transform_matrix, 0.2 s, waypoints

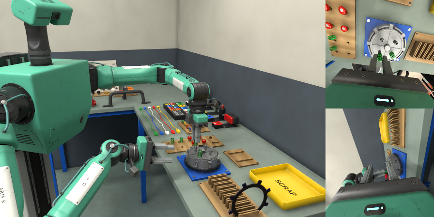R 534 5 147, 85 50 -16, -14 -8 -99, 40. L 603 200 123, 0 -1 -100, 52 -86 1, 17. Base. Camera 714 -749 585, -25 91 -33, 97 26 0
right matrix: 0.509 -0.139 0.849 0.534 -0.861 -0.084 0.502 0.005 0.002 -0.987 -0.162 0.147; gripper: 0.040
left matrix: 0.856 0.517 0.004 0.603 0.517 -0.856 -0.005 0.200 0.000 0.006 -1.000 0.123; gripper: 0.017
base: 0.000 0.000 0.000

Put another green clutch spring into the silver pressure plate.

right matrix: 0.509 -0.138 0.850 0.534 -0.861 -0.084 0.502 0.005 0.002 -0.987 -0.162 0.147
left matrix: 0.855 0.518 0.003 0.603 0.518 -0.855 -0.005 0.200 0.000 0.006 -1.000 0.117; gripper: 0.011
